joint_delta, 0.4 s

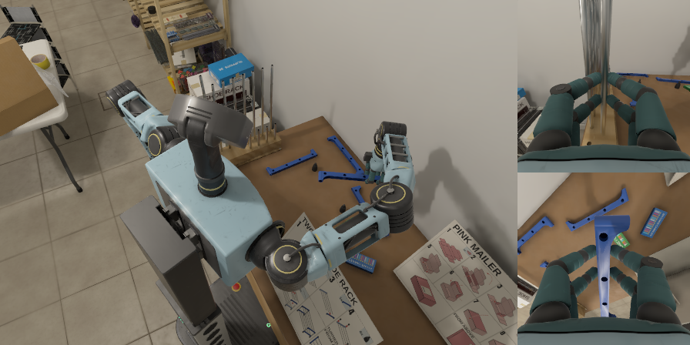R joints 100 19 -114 62 -71 77 -4, 587 -137 269, -1 0 -100, -75 -66 0, 14, tips 19 -15 131, 19 15 131, -19 15 131, -19 -15 131. L joints -31 91 -54 101 -101 -84 -99, 321 434 197, 98 -22 2, -22 -98 1, 4, tips 19 11 131, 19 -9 130, -19 -9 131, -19 11 130. Torso joints 811. Base. Camera -171 -421 1273, 39 45 -81, 75 -66 -1

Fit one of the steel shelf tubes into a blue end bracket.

R500499500499500500500486t500504499i500491496m500493498r500509497 L577383556607562638309496t500488495i500518491m500519490r500483491 B500500500
